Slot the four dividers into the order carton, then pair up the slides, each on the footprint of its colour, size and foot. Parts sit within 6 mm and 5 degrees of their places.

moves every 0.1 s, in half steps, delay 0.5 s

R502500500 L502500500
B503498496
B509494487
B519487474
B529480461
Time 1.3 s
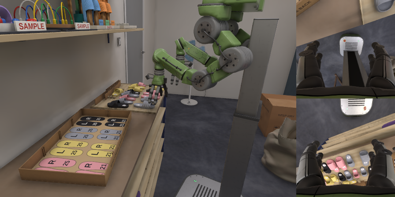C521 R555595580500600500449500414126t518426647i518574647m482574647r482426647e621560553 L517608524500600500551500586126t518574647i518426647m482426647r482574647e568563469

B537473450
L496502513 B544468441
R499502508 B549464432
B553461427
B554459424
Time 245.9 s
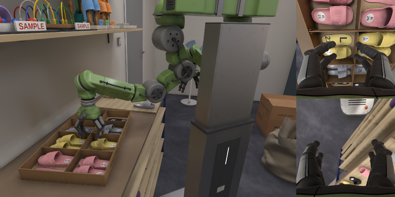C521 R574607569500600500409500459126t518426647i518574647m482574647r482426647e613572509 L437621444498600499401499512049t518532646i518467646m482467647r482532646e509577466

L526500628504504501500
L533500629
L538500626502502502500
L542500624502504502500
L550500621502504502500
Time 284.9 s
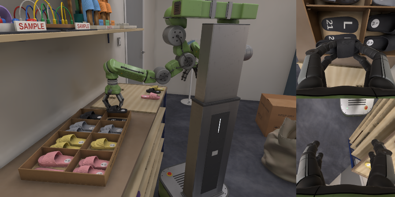C521 R590607641500600500409500459126t518426647i518574647m482574647r482426647e629572581 L448623522500600500400500509044t518531646i518471646m482470646r482530646e522576539

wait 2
L502502502500498500500e498512500
L502508502e500516500
L502520502500498500500e502514500
L502530502
L504540499
L502542500
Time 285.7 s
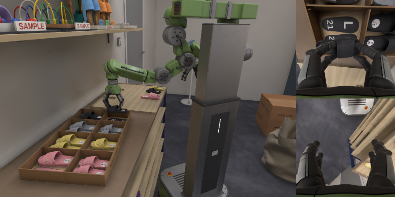C521 R590607641500600500409500459126t518426647i518574647m482574647r482426647e629572581 L448624522500600500400500509044t518531646i518471646m482470646r482530646e522576539

L502540500500500500500
L502536500
L502528500
L502518500
hold
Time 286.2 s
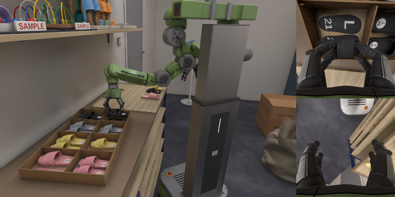C521 R590607641500600500409500459126t518426647i518574647m482574647r482426647e629572581 L449631522500600500400500507044t518531646i518471646m482470646r482530646e522580539

hold
hold
Lm500502500
Li500501500m500501500r500499500
Lt500501500i500499500m500499500r500501500
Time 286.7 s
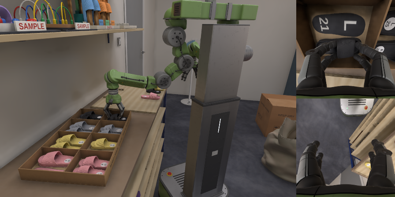C521 R590607641500600500409500459126t518426647i518574647m482574647r482426647e629572581 L448639523500600500400500507044t518531646i518471646m482470646r482530646e523584539

Lt500502500i500498500m500498500r500502500
Li500498500r500502500
hold
Li500498500m500498500r500502500
L500500500t500501500i500498500
L500498500
L500488500
L502476500
L502460500
L502448500i500499500
L503444506
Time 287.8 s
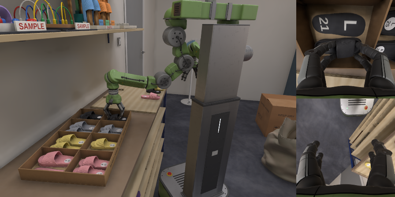C521 R590607641500600500409500459126t518426647i518574647m482574647r482426647e629572581 L448639523500600500400500507049t518533646i518468646m482467646r482533646e523584539

L504448516
L508460543
L512476575500502500500
L517488605500504500500
L523496620502504500500
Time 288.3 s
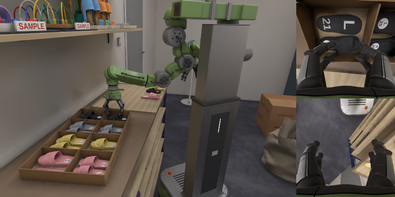C521 R590607641500600500409500459126t518426647i518574647m482574647r482426647e629572581 L448631523500600500400500507050t518533646i518467646m482467646r482533646e522581539

L528500625502504498500
L532500627502504498500
L534500627502506500500
L538500626
L540498626502504500500
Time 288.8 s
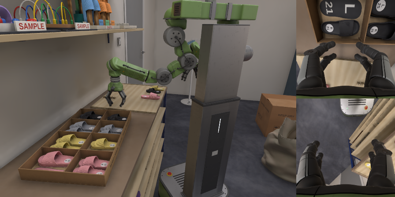C521 R590607641500600500409500459126t518426647i518574647m482574647r482426647e629572581 L451623541500600499400500509051t518533646i518466646m482467646r482533646e526578543

L544498623502504500500
L548500623502504500500
L550500621504506499500
L553500618
L557498618502504500500
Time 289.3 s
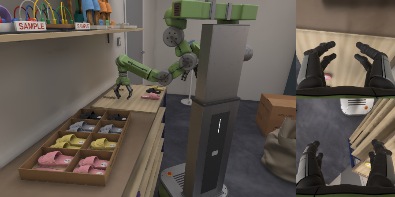C521 R590607641500600500409500459126t518426647i518574647m482574647r482426647e629572581 L460623574500600499401500513051t518533646i518466646m482467646r482533646e528580547

L561498615502504500500
L563498615502504500500
L567498614502504500500
L569498612502506498500
L572500610
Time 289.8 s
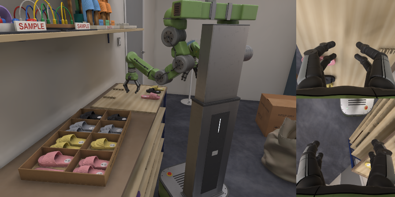C521 R590607642500600500409500459126t518426647i518574647m482574647r482426647e629572581 L473623605500600499401500517051t518533646i518466646m482467646r482533646e525582555

L574502605504504499500
L571506596504504499500
L563510585502504500500
L551512564502504500500
L536512546
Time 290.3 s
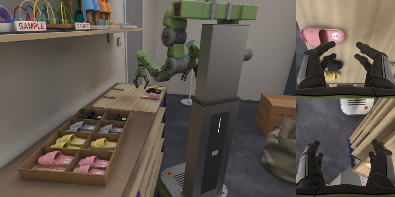C521 R590607642500600500409500459126t518426647i518574647m482574647r482426647e629572581 L490623635500600499402500521051t518533646i518466646m482467646r482533646e524581572

L521510525
L509506511
L502504502
hold
hold
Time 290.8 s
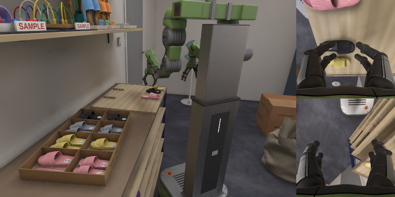C521 R590607642500600500409500459126t518426647i518574647m482574647r482426647e629572581 L505625656499600499403500524051t518533646i518466646m482467646r482533646e526580584

hold
hold
hold
L499498496
hold
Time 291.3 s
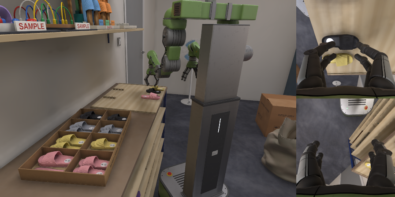C521 R590607642500600500409500459126t518426647i518574647m482574647r482426647e629572581 L508627659500600500403500524051t518533646i518466646m482467646r482533646e527580586

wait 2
L498506498t500502500i500498500m500498500r500502500e499512506
L496514499e499514504
L496524499
L498528498500500500500
L499534496
L500534498
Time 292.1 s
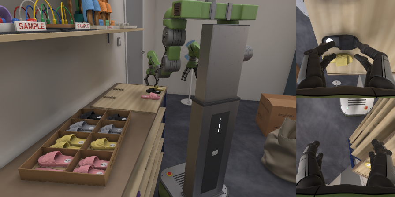C521 R590607642500600500409500459126t518426647i518574647m482574647r482426647e629572581 L508627659500600500403500524051t518533646i518466646m482467646r482533646e526580586

L500526498
L502518498
L500508498
hold
hold
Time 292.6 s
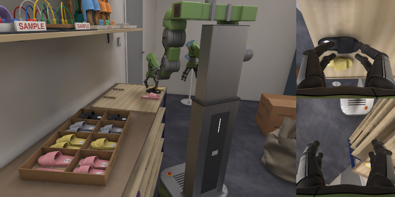C521 R590607642500600500409500459126t518426647i518574647m482574647r482426647e629572581 L507633659500600500403500524054t518535646i518465646m482465646r482535646e526584586

hold
Lt500496500i500504500m500505500r500495500
L500500498
Li500504500
L502500498t500496500i500504500m500499500r500495500
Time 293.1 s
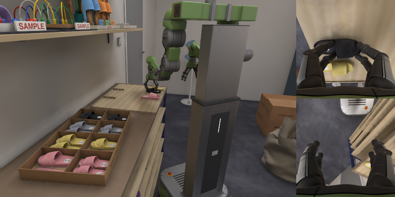C521 R590607642500600500409500459126t518426647i518574647m482574647r482426647e629572581 L507638659500600500403500524054t518535646i518465646m482465646r482535646e526585585

Li500504500m500499500
L500498498t500499500i500504500r500501500
L500490498t500499500m500505500r500497500
L502478498t500498500i500505499m500506499r500495499
L502458498t500497500m500506499
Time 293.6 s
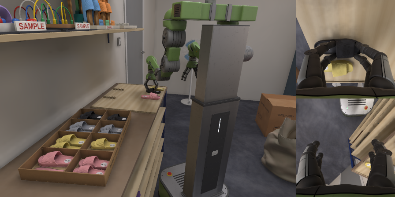C521 R590607642500600500409500459126t518426647i518574647m482574647r482426647e629572581 L507638659500600500403500524046t518530646i518469646m482468646r482531646e526585585

L500444498
L498438496
L495442493
L481454476
L464472454498498500500
L442486427500496500500
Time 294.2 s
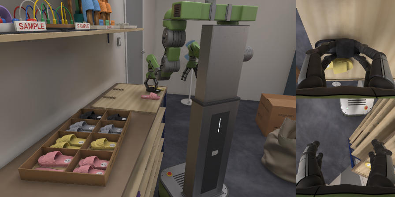C521 R590607642500600500409500459126t518426647i518574647m482574647r482426647e629572581 L507632659500600500403500524044t518530646i518471646m482469646r482530646e526583586

L425494405
L422498393498496500500
L421500389498496500500
L425502385498496500500
L429500384
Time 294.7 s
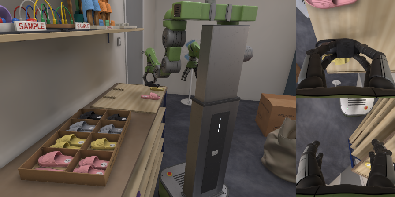C521 R590607642500600500409500459126t518426647i518574647m482574647r482426647e629572581 L501621653500600500403500523043t518530646i518471646m482469646r482529646e524580580

L433500384498496500500
L434500381
L440500377498496500500
L444500374
L448500374498496502500
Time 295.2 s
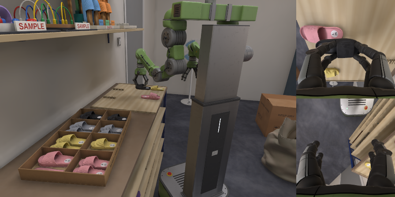C521 R590607641500600500409500459126t518426647i518574647m482574647r482426647e629572581 L481620625500600501402500520042t518529646i518471646m482469646r482529646e523582563

L449500371498496502500
L455502371498496500500
L459500368498496500500
L463500368
L467500367496496502500
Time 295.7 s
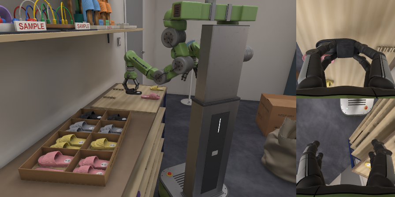C521 R590607641500600500409500459126t518426647i518574647m482574647r482426647e629572581 L465620593501600501401501517042t518529646i518471646m482469646r482529646e525581550

L471500367t500497499i500502500
L477500364498496500500
L481500363498496500500
L483502365498496500500
L488504375r500497500
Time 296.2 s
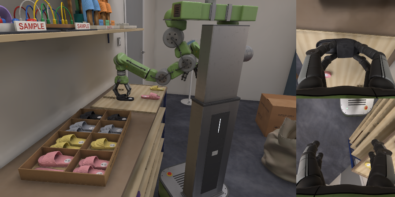C521 R590607641500600500409500459126t518426647i518574647m482574647r482426647e629572581 L453620560501600501401500514042t518529646i518472646m482469646r482529646e525579545

L492506388498498500500
L495510412
L498512438498498502500
L501510464
L502504484498498500500
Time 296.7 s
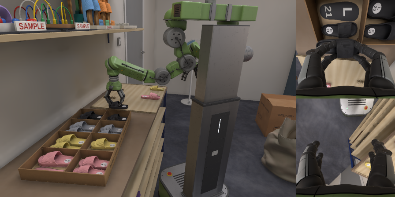C521 R590607641500600500409500459126t518426647i518574647m482574647r482426647e629572581 L448621525500600501401500510041t518529646i518471646m482469646r482528646e520577538

L501500496
L500500500498500500500
hold
hold
hold
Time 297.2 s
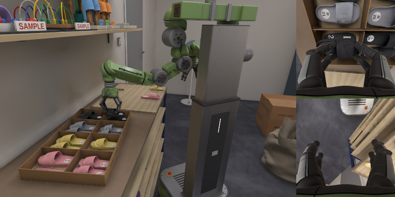C521 R590607641500600500409500459126t518426647i518574647m482574647r482426647e629572581 L447623508500600501400500509041t518528646i518471646m482469646r482528646e517577534

hold
L504498499
L504498501
hold
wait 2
L504502499
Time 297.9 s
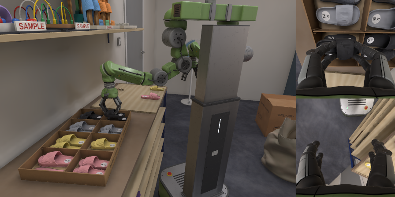C521 R590607641500600500409500459126t518426647i518574647m482574647r482426647e629572581 L446624508500600500400500508041t518528646i518471646m482469646r482528646e517578535

L504508499500498500500
L504520499
L504530499500498500500
L502538500
L502542500
L502540502
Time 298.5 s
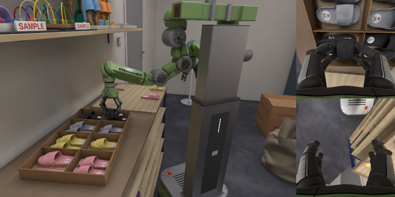C521 R590607641500600500409500459126t518426647i518574647m482574647r482426647e629572581 L447624508500600500400500508041t518528646i518471646m482469646r482528646e517578535

L502536502
L502526500
L502516500
L502508500
hold
